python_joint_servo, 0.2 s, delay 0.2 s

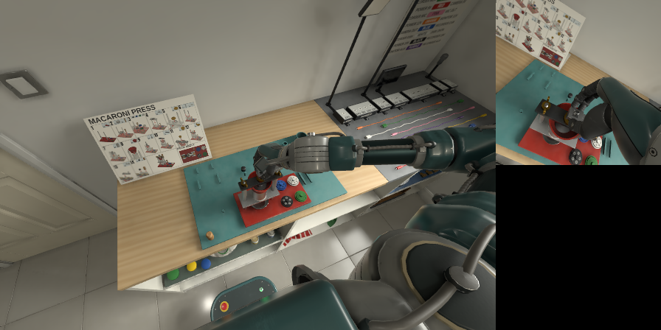R joints 76 81 -100 139 35 -52 80, 403 -183 261, 0 20 -98, 100 1 1, 18, tips 15 30 124, 23 62 125, 6 63 126, -10 43 56, -22 41 51. Torso joints 854. Base. Camera 119 -31 764, 53 -20 -82, -36 -93 0
arm.servo_j([1.318, 1.407, -1.748, 2.431, 0.607, -0.913, 1.402])
arm.gripper.move(0.018)
arm.move_thumb(0.015, 0.030, 0.124)
arm.move_index(0.023, 0.062, 0.125)
arm.move_middle(0.006, 0.063, 0.126)
arm.move_ring(-0.010, 0.043, 0.056)
arm.move_little(-0.022, 0.041, 0.051)
torso.move(0.854)
base.move(0.000, 0.000, 0.000)

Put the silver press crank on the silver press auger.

arm.servo_j([1.317, 1.406, -1.749, 2.431, 0.604, -0.913, 1.404])
arm.gripper.move(0.024)
arm.move_thumb(0.014, 0.026, 0.124)
arm.move_index(0.023, 0.067, 0.125)
arm.move_middle(0.006, 0.067, 0.126)
arm.move_little(-0.021, 0.041, 0.051)
